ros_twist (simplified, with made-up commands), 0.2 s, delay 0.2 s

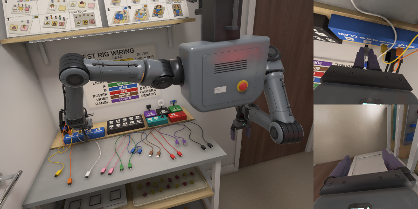R 175 -260 691, 0 0 -100, 0 100 0, 94. L 317 676 885, 79 2 -62, -3 100 0, 15. Base. Camera -727 391 1431, 90 -13 -41, -19 -98 -10

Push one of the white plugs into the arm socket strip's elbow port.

right_twist: {linear: {x: 0.000, y: 0.000, z: 0.000}, angular: {x: 0.00, y: 0.00, z: 0.00}}
right_gripper: {position: 0.094}
left_twist: {linear: {x: 0.000, y: -0.001, z: -0.024}, angular: {x: 0.00, y: 0.00, z: 0.00}}
left_gripper: {position: 0.000}
cmd_vel: {linear: {x: 0.000, y: 0.000}, angular: {z: 0.00}}
